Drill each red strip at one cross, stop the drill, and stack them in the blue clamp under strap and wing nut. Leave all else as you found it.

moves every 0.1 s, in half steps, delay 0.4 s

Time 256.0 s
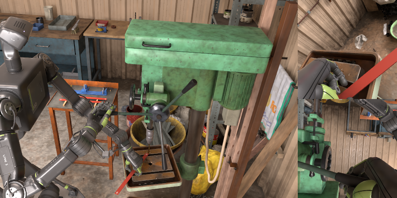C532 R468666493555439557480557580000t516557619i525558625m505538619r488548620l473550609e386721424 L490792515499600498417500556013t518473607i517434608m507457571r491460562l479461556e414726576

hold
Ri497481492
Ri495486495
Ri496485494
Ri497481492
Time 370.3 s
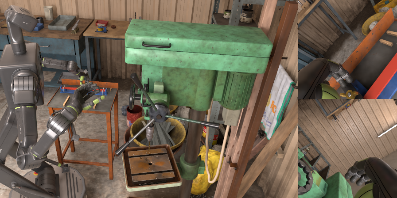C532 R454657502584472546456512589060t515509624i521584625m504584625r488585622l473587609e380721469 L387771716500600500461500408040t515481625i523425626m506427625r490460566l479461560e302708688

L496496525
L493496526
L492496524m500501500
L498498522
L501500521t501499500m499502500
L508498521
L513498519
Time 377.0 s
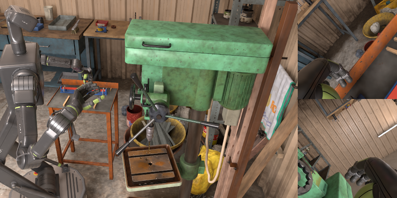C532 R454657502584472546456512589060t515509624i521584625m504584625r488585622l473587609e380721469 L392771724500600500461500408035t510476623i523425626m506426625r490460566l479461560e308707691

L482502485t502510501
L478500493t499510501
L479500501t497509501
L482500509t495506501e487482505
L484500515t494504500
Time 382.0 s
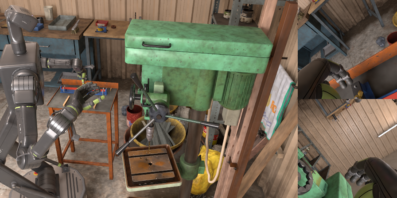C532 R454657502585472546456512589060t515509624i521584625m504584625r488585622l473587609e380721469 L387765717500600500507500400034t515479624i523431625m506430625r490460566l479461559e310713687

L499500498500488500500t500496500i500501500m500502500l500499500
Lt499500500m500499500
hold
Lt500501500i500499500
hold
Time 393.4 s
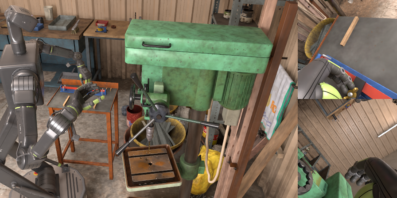C532 R454657502584472546456512589060t515509624i521584625m504584625r488585622l473587609e380721469 L387772716485598510417482553014t515470624i523441624m506441623r490457557l478458551e313688701

L502466499i500499501r500500502l501500504
L501466497i500504500r500500502l500500502
L501476497i500505500r500500502
Ll500500501
Lt499500500r500501501
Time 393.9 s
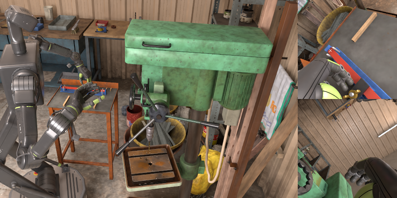C532 R454657502585472546456512589060t515509624i521584625m504584625r488585622l473587609e380721469 L387769716484598506408483536023t516471624i524431625m506436625r490459563l479462557e312682703

hold
hold
hold
L497498499
L497496499
hold
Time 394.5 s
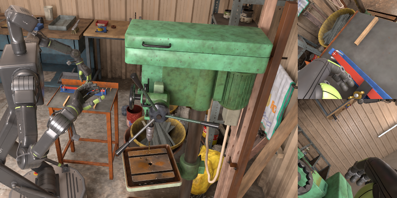C532 R454657502584472546456512589060t515509624i521584625m504584625r488585622l473587609e380721469 L387765716484598506408483536020t515471624i524436626m506436625r490460566l479461560e312676704

hold
hold
L500480500t500510500i500490500m500490500
L501458497t500520500i500480500m500480500
L496442489500502500500e544368509
L489434481
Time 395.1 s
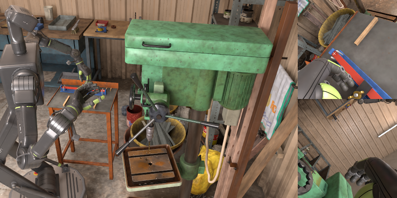C532 R454657502584472546456512589060t515509624i521584625m504584625r488585622l473587609e380721469 L387764716484598506408483536020t515471624i524436626m506436625r490460566l479461560e312675704

L479422474
L471416464500498500500
L470420464
L473432467
L480448475
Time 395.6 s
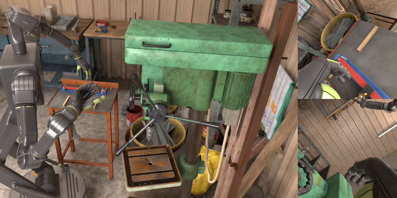C532 R454657502585472546456512589060t515509624i521584625m504584625r488585622l473587609e380721469 L385751713484598507409483537059t515490624i524416626m506416625r490460566l479461560e319652705

L487462483
L495480491
L499494496
hold
hold
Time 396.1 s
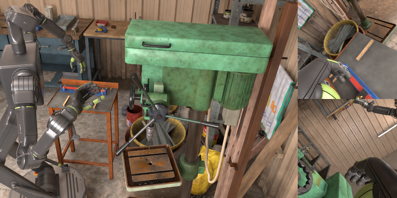C532 R454657502584472546456512589060t515509624i521584625m504584625r488585622l473587609e380721469 L379733705484598507408483536060t515491624i524416626m506416625r490460566l479461560e313631697

hold
hold
hold
L502498499
hold
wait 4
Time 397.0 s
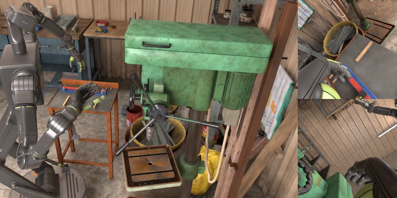C532 R454657502584472546456512589060t515509624i521584625m504584625r488585622l473587609e380721469 L378732704484598506409483536060t515491624i524416626m506416625r490460566l479461560e313629696

hold
hold
hold
hold
hold
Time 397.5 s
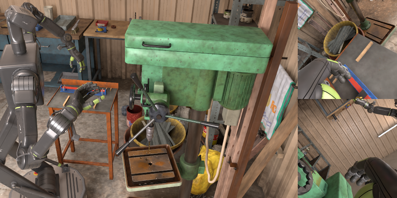C532 R454657502584472546456512589060t515509624i521584625m504584625r488585622l473587609e380721469 L378731704484598506409482536060t515491624i524416626m506416625r490460566l479461560e313629696

hold
hold
hold
hold
hold
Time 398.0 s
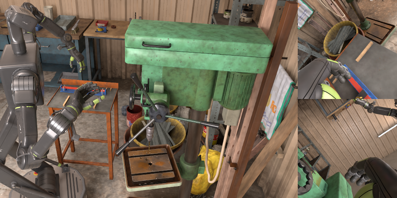C532 R454657502584472546456512589060t515509624i521584625m504584625r488585622l473587609e380721469 L378731704484598506409482536060t515491624i524416626m506416625r490460566l479461560e313629696

done
